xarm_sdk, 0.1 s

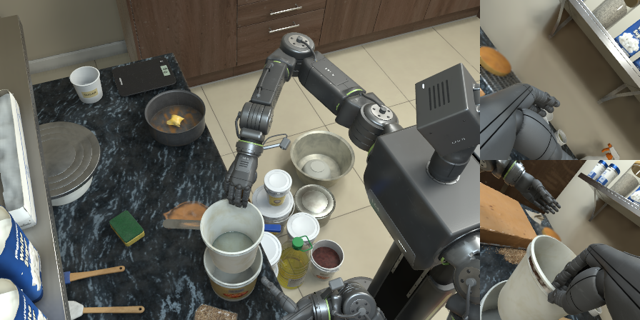R 421 -179 307, 15 24 -96, 61 74 28, 0, tips 13 34 104, 16 45 105, 4 45 105, -11 48 102, -23 41 92. L 500 73 346, 65 -76 1, -75 -64 13, 81, tips 13 10 103, 18 -89 104, 3 -89 105, -11 -90 102, -24 -88 86. Camera 661 390 1255, -23 -57 -79, -93 36 1
right.set_servo_cartesian([420.9, -178.7, 306.6, 163.7, -2.1, 140.8])
right.set_gripper_position(0)
right.move_thumb(12.6, 34.0, 103.9)
right.move_index(16.2, 45.2, 105.4)
right.move_middle(3.7, 44.8, 105.2)
right.move_ring(-11.0, 48.1, 102.5)
right.move_little(-22.8, 41.3, 91.9)
left.set_servo_cartesian([499.7, 73.5, 345.5, 87.6, -82.4, 42.9])
left.set_gripper_position(850)
left.move_thumb(12.6, 10.3, 103.3)
left.move_index(17.8, -89.0, 104.3)
left.move_middle(3.3, -89.5, 105.3)
left.move_ring(-10.6, -90.1, 102.1)
left.move_little(-23.6, -87.9, 85.7)

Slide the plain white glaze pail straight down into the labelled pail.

right.set_servo_cartesian([421.2, -179.1, 306.0, 163.5, -2.0, 140.8])
right.move_thumb(16.2, 60.9, 89.8)
right.move_index(16.5, 28.6, 97.7)
right.move_middle(3.7, 38.8, 102.2)
right.move_ring(-10.2, 43.8, 100.6)
right.move_little(-22.7, 41.7, 91.9)
left.set_servo_cartesian([499.3, 73.3, 345.7, 87.6, -82.4, 42.9])
